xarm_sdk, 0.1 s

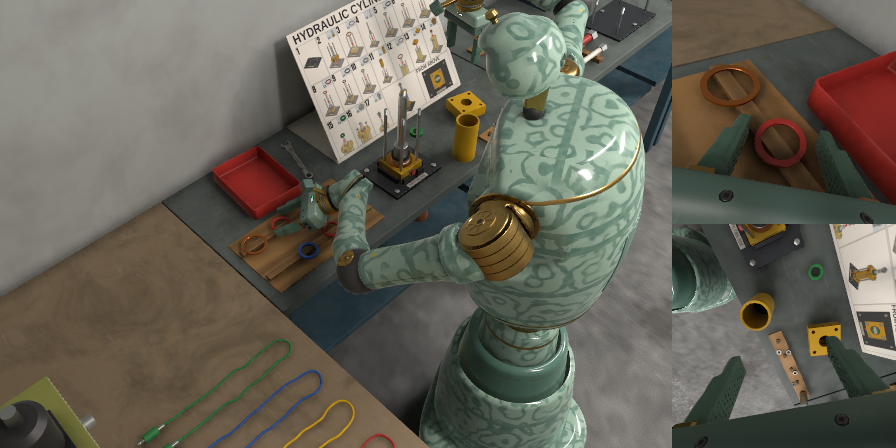R 305 -409 298, 1 1 -100, 83 -56 0, 80. L 607 46 27, 80 31 -50, 36 -93 -1, 64. Base. Camera -11 1058 1271, 29 -62 -73, -92 -39 -4
right.set_servo_cartesian([305.3, -409.4, 298.0, 179.9, -0.5, 56.1])
right.set_gripper_position(614)
left.set_servo_cartesian([607.1, 46.5, 26.6, -178.8, -59.7, 20.0])
left.set_gripper_position(495)
base.move(0.0, 0.0, 0.0)

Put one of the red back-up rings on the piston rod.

right.set_servo_cartesian([305.3, -409.3, 298.1, 179.9, -0.5, 56.1])
left.set_servo_cartesian([606.6, 46.7, 27.1, -178.9, -59.6, 20.0])
left.set_gripper_position(185)
base.move(0.0, 0.1, 0.0)
